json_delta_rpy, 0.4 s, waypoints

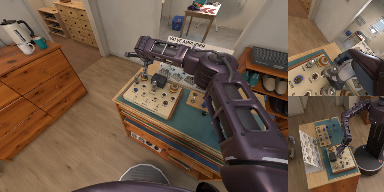R 638 40 215, -1 0 -100, 99 -11 -1, 22, tips 13 21 104, 20 55 105, 5 56 105, -9 36 47, -18 35 42. Base. Head 5 52. Camera 127 6 610, 61 5 -79, 8 -100 0

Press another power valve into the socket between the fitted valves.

{"arm": {"position": {"x": 2.0, "y": 4.5, "z": -66.3}, "rotation": {"roll": 0.0, "pitch": -0.5, "yaw": -1.0}, "grip": 0.09, "thumb": {"thumb_x": 1.0, "thumb_y": 15.7, "thumb_z": -4.1}, "index": {"index_x": -1.1, "index_y": -7.0, "index_z": -2.0}, "middle": {"middle_x": -0.2, "middle_y": -7.8, "middle_z": -2.9}, "ring": {"ring_x": -0.2, "ring_y": 0.2, "ring_z": -0.2}, "little": {"little_x": 0.3, "little_y": 0.0, "little_z": -0.1}}, "base": {"forward": -0.1, "left": -0.1, "turn_left": 0.0}}
